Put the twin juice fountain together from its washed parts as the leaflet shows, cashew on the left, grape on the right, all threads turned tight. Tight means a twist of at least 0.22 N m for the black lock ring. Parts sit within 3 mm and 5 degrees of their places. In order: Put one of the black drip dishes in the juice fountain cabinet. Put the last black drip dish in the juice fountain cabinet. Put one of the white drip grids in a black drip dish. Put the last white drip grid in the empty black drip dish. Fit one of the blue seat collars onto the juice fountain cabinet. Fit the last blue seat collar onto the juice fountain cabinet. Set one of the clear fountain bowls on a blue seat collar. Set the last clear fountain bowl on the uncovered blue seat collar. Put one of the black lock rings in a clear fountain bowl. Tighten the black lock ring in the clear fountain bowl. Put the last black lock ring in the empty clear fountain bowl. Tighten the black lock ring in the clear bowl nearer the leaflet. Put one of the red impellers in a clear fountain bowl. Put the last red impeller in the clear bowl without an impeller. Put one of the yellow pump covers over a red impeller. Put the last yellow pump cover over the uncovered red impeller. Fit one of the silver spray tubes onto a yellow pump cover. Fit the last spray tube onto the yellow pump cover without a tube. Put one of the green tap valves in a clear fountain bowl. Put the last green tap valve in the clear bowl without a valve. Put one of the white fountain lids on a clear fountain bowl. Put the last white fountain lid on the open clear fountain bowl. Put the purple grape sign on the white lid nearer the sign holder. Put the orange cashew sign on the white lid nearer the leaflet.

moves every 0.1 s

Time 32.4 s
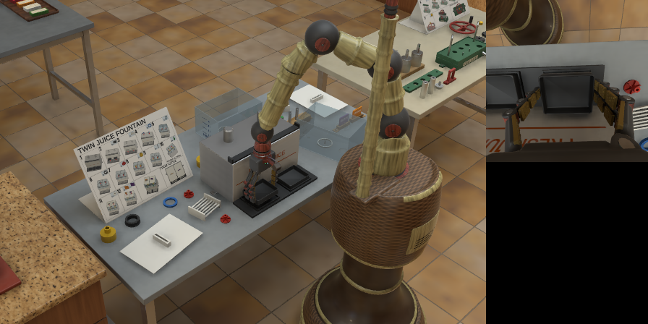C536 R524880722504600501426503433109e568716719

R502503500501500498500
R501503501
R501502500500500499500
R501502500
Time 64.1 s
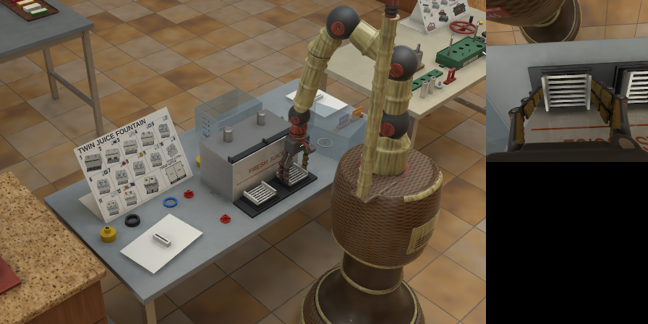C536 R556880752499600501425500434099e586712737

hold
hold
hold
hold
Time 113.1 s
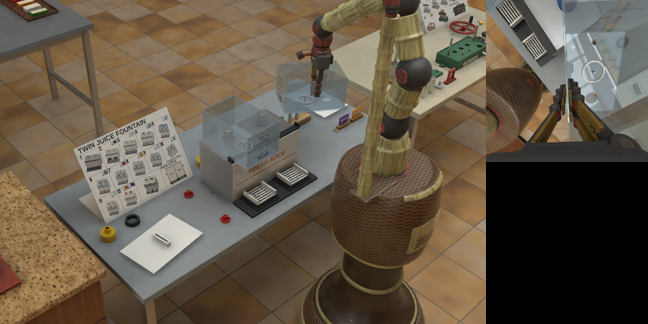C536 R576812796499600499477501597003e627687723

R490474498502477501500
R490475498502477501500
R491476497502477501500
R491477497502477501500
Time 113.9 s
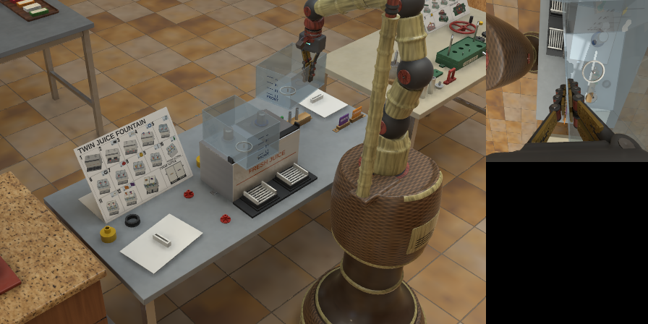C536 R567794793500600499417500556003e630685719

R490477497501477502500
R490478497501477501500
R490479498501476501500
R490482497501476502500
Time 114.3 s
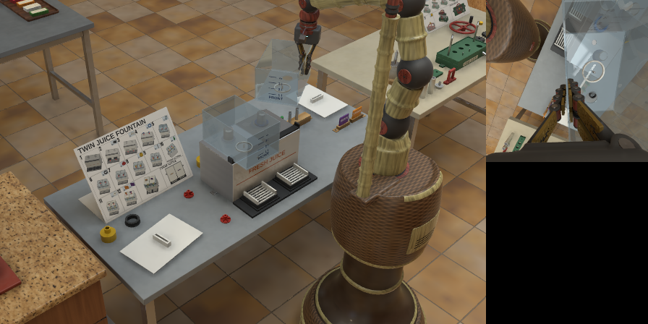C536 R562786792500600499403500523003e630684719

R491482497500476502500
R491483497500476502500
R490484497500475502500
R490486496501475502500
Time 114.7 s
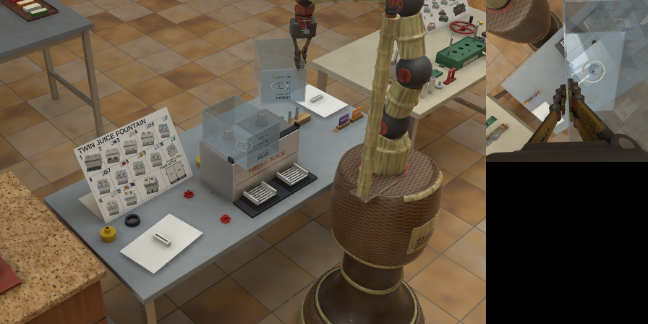C536 R557780791500600499401500485003e629684719

R490487496501475502500
R490489497500475502500
R490494497499475502500
R491504497499477502500
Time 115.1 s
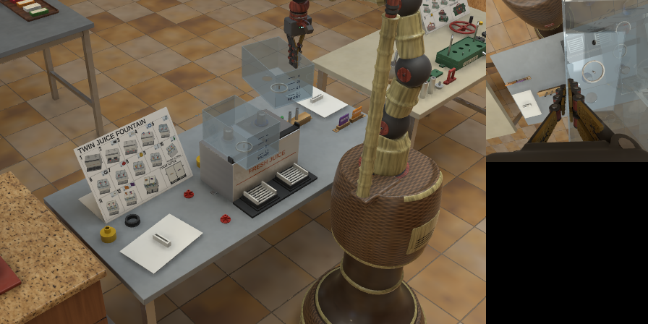C536 R552777789500600499415500448003e628684720

R492516497500480502500
R496530498499488502500
R500540499
R502543500
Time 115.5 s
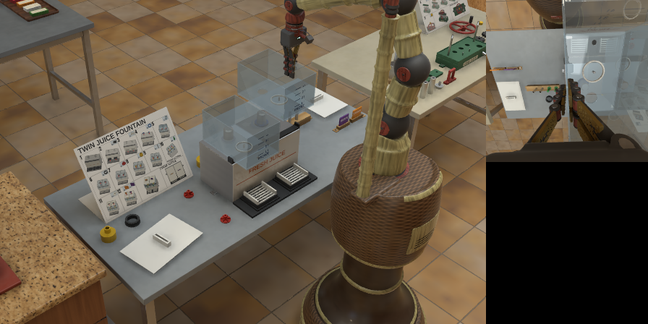C536 R550790788500600500426500432003e624685723

R502539500
R502529499499500501500
R502518499
R502507499
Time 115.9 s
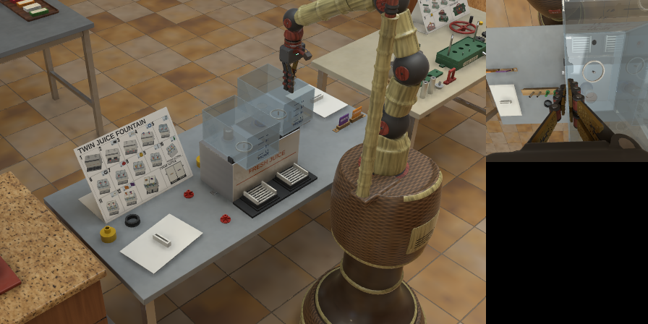C536 R550804788500600500426500432003e620687726

hold
hold
hold
R501497500498500502500
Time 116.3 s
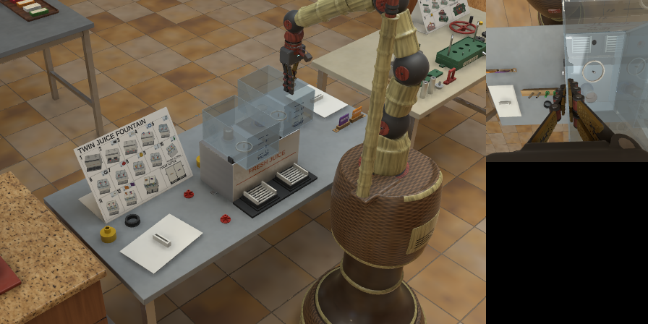C536 R550805788500600500426500432003e620687727

hold
hold
R502496500
hold
hold
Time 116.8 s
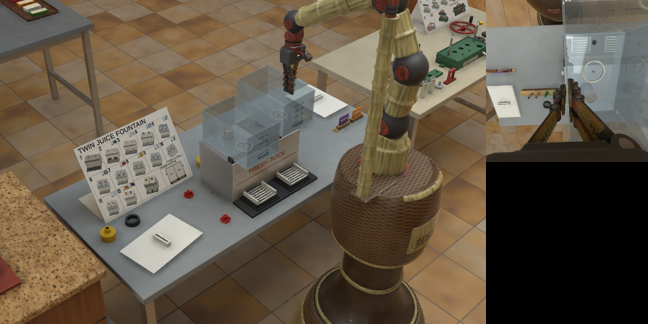C536 R550805788500600499426499432003e620687727

hold
R501504500498501503500
R502512500497501503500
R502518500
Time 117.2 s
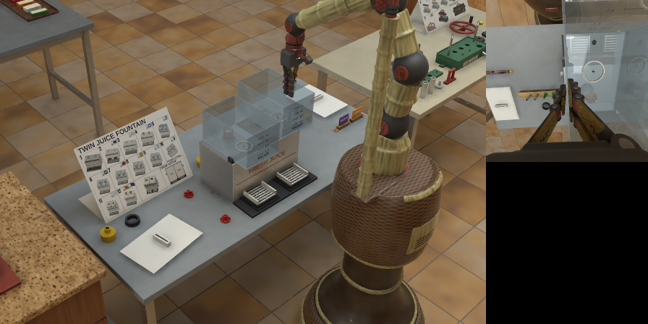C536 R550809788498600497426497433003e619688728

R501519499
R501517499
R501513499
R502505499
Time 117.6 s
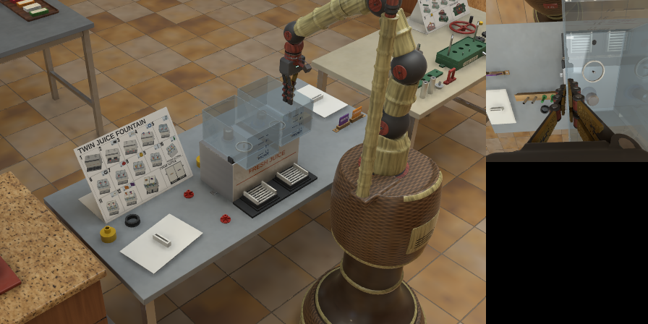C536 R550817788498600498426497433003e616689731

hold
hold
hold
R501497500
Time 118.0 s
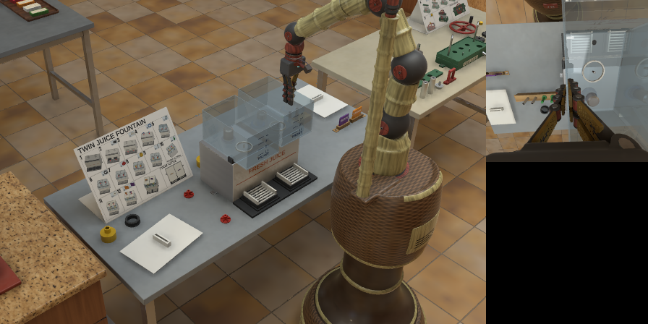C536 R550817788498600497426497433003e616689731

R501499500
R501501500
R502502500
R502503500
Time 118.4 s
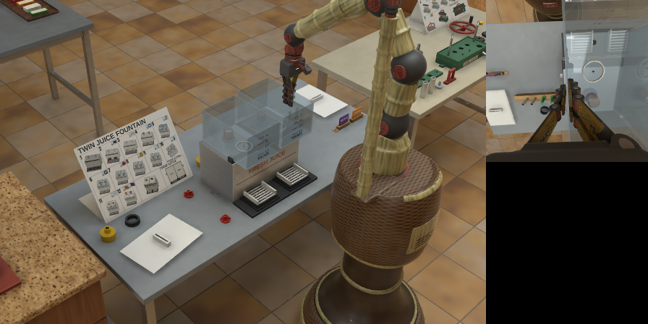C536 R550819788498600497426497433003e615690732

R501502499
R501501499
R501501500
R501501500
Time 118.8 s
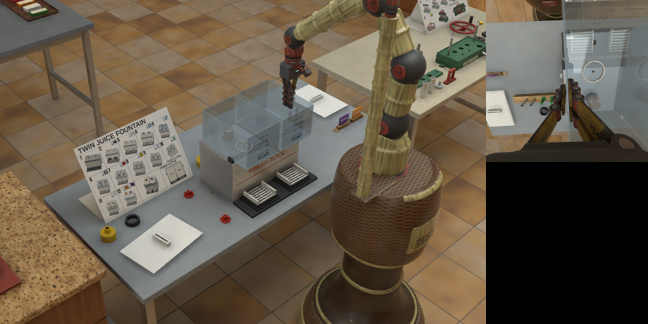C536 R550821788498600497426497433003e614690732

R501499500
hold
hold
R502499499500500501510
R502499499500500501508
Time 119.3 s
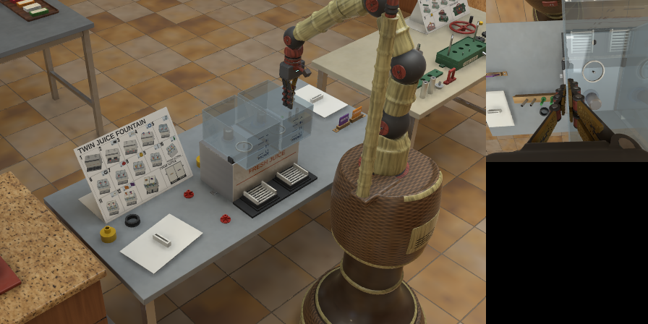C536 R550822788499600498426498433003e614690733

hold
hold
R501499500
R501499500
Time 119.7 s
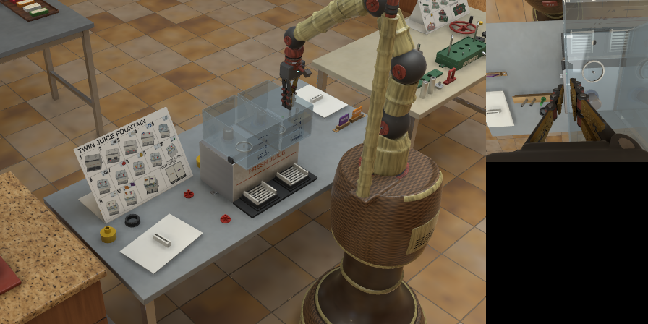C536 R550822788498600497426497433014e614690733

hold
hold
hold
R502489500
R502477500
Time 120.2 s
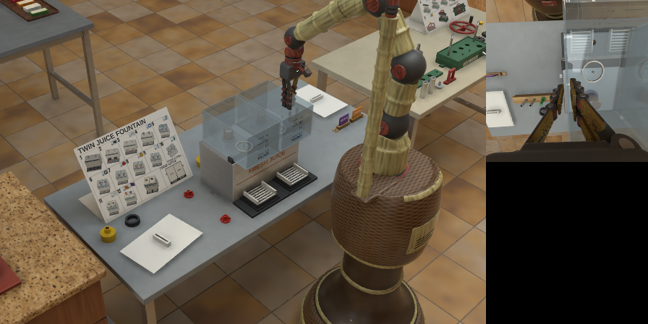C536 R550821788498600497426496433014e614690732

R501461500
R501451501
R500446508
R498451518500501499540
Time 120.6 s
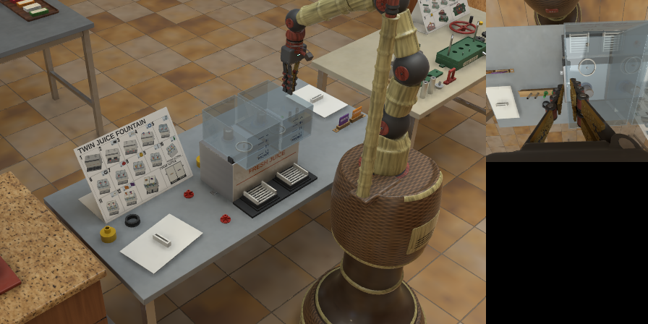C536 R550802789497600498426496433014e621687727

R492471536500502499540
R488494552500502499540
R487513558500502499540
R489522557501502500540
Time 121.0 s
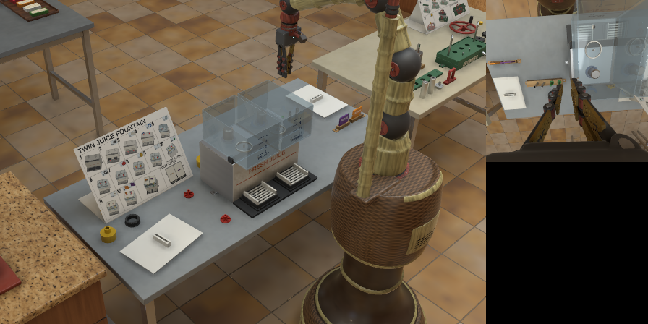C536 R545797809499600497424497435023e612689738

R491529551502502500540
R492535546502502500540
R492542541502502500535
R492547538502502500500
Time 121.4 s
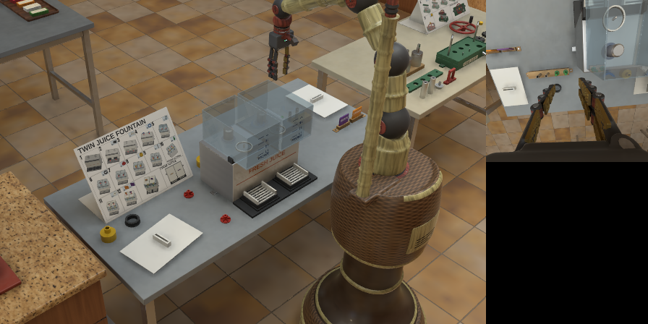C536 R540812829499600498422498437057e601698756

R493550535
R494552532
R495553531501501501500
R495553531502502501500
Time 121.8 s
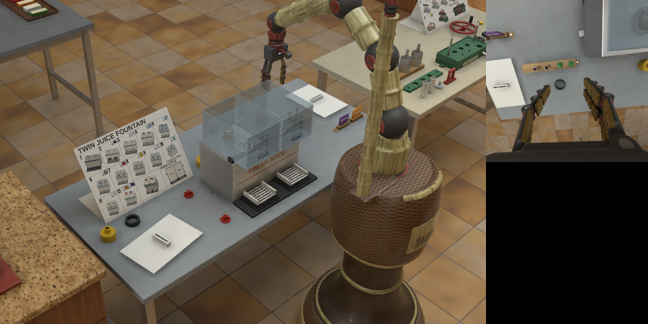C536 R537834843500600498421499439074e592711771

R495553530
R494553529502501500500
R495554527
R496554524501501500500
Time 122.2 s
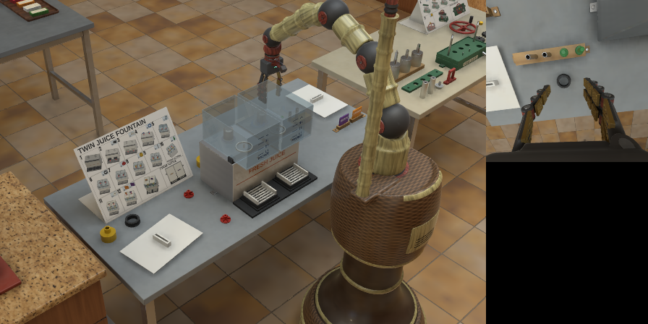C536 R534856856500600499420500440074e584728785

R498550517
R498543510502501501500
R499531504
R501520500
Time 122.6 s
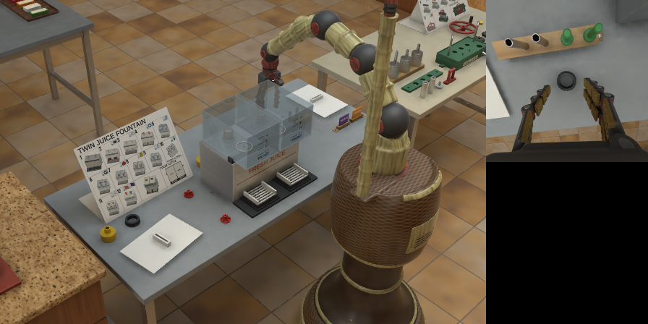C536 R533875862500600500419500441074e580741792

R501510499
hold
hold
hold
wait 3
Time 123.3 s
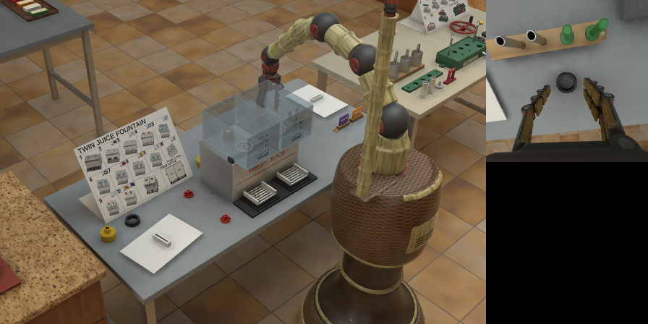C536 R533878862500600501419500441074e580742793

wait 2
R501504500
R501510501499499500500
R501516501
R500518501
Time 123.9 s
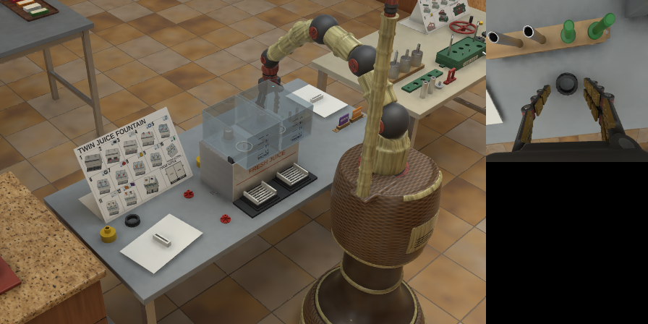C536 R533882862500600500420500440074e579746795

R501515500
R501509499
R501503499
hold
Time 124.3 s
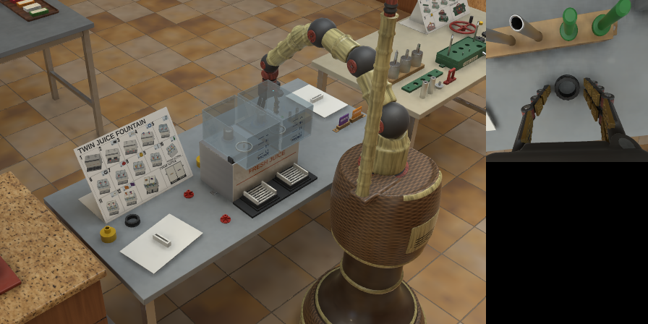C536 R533888862500600500420500440074e578749796

hold
R500498500500500500471
hold
hold
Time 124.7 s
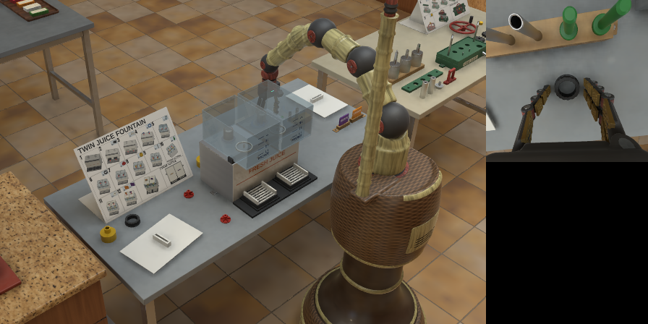C536 R533888862500600500420500440073e578750796

R501499499
hold
hold
R501498499
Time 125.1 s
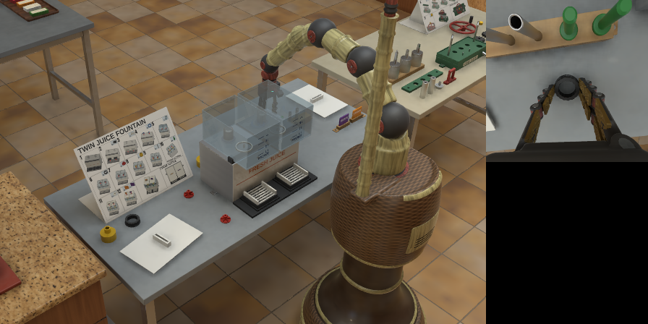C536 R533888862500600500420500440053e578750796

hold
hold
R501498499500500500490
hold
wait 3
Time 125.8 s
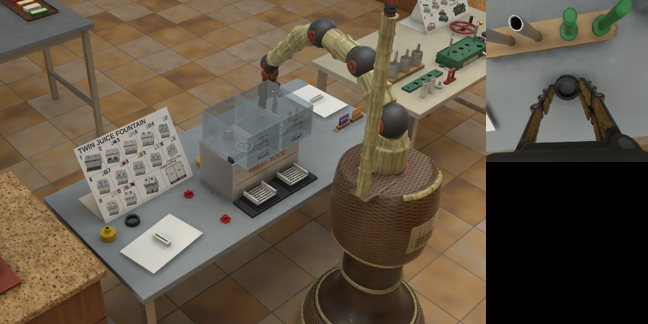C536 R533888862500600500420500440053e578750796

hold
hold
R500488500
R500476499
R500459497500497500500
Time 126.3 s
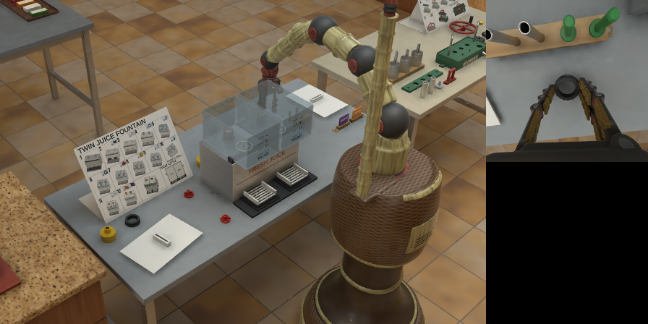C536 R533881862500600500420500440053e579746795

R500449492500492500500
R499444487500484500500
R499445482500478500500
R498447479499475500500
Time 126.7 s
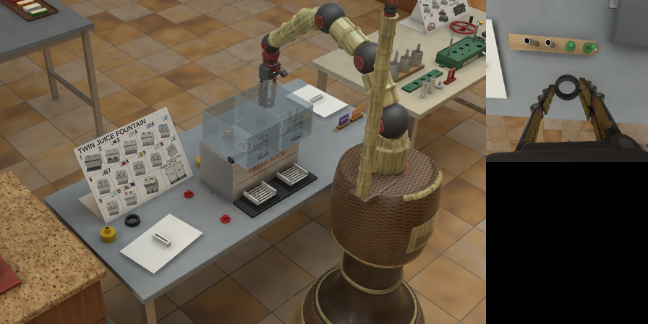C536 R532859856499600501438500422053e583731786

R498449477499473499500
R498451477499472499500
R498450476499471499500
R498450476499471500500
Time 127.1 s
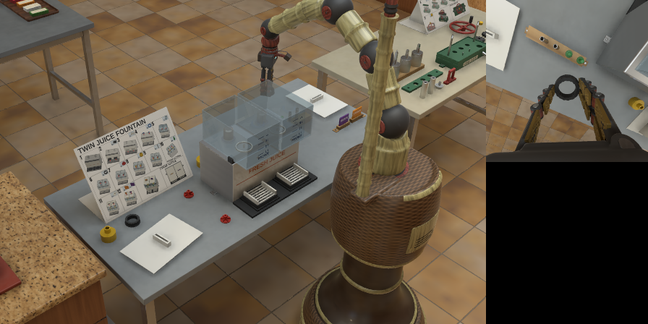C536 R531838847499600500475500403053e587717775

R498450477500471500500
R498450477499471499500
R498450477499472499500
R498451477499472500500
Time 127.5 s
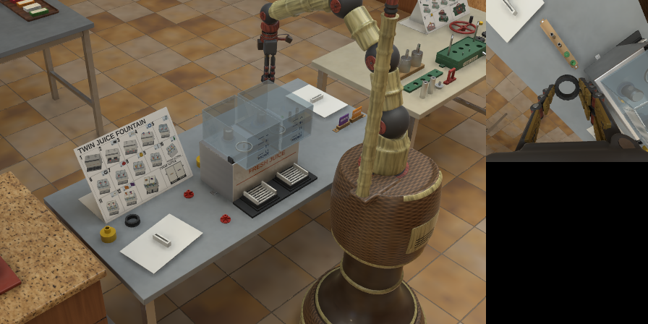C536 R530817837499600500517500401053e592706765

R498451476499471500500
R498453475500469499500
R498459473500466499500
R497471470499462500500
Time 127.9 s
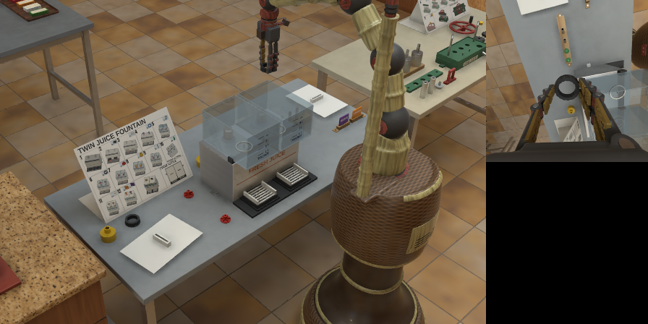C536 R528799826500600500561500420053e597698754

R497484467499459500500
R497490466499457500500
R497490466500457500500
R497489466500458500500
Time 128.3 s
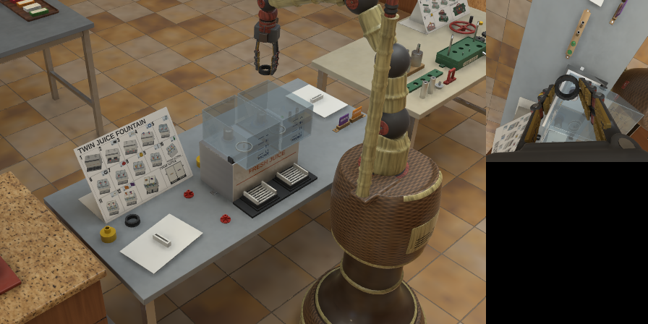C536 R526795811500600500596500472053e601694745

R498489465499457500500
R498490466499457500500
R497491466500457500500
R497496466500458500500
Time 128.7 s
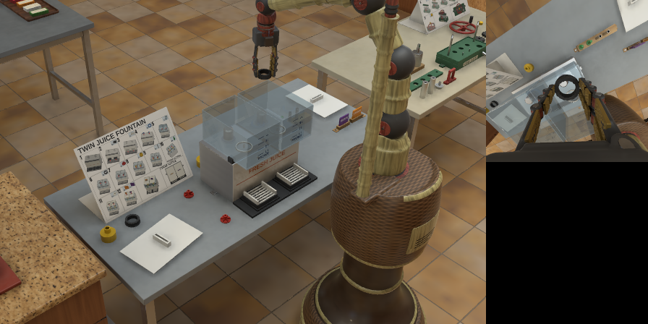C536 R524792796500600501593500536053e604690737

R497505468499460500500
R499526477499471500500
R500545488499484500500
R501551496499493500500
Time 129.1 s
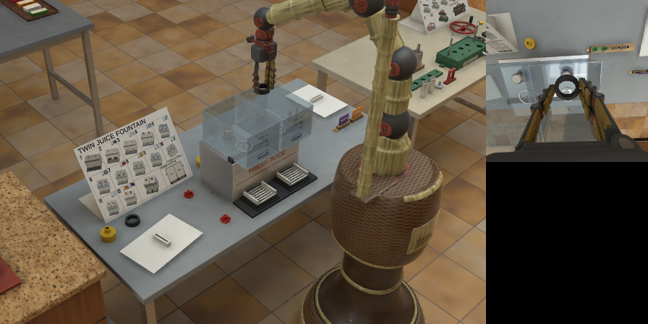C536 R523806788501600499574500567053e603691735

R501545499
R502533499
R502521499501501501500
R502508500
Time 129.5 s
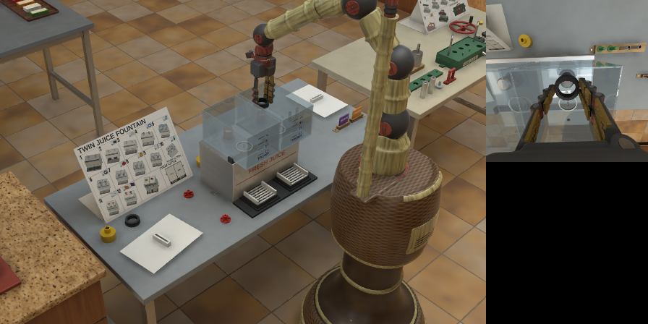C536 R523819788501600500574500567053e598695738

R502501500
hold
hold
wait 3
R501504500
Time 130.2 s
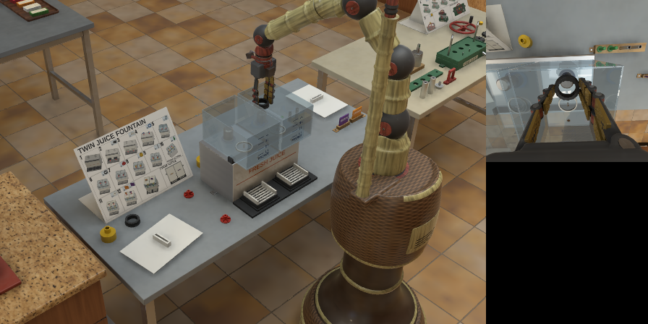C536 R523819788500600500574500567053e598695738

R501511500
R501516500
R501518499
R502518499
